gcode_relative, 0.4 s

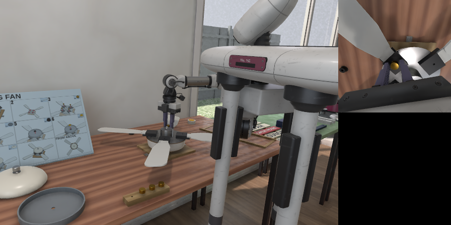R 602 142 105, 0 0 -100, -87 -49 0, 28. Base. Camera -510 637 490, 88 -39 -25, -40 -92 4

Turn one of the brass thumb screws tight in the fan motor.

G91 G1 X0.8 Y-0.3 Z0.2 A0.0 B0.0 C41.5 S28.1
